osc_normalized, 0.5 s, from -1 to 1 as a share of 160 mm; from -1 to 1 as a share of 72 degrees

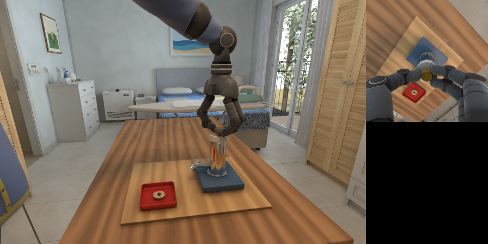R 837 88 996, 0 0 -100, 66 -75 0, 18, tips 0 -23 157, 15 17 159, -15 17 159. Base. Camera 699 -468 1197, 5 96 -28, 100 -5 -1

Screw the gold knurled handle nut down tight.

[-0.001, 0.002, 0.003, -0.001, 0.000, -0.234, 0.99, 0.000, 0.023, -0.001, 0.000, -0.022, -0.003, 0.000, -0.017, -0.004, 0.000, 0.000, 0.000]
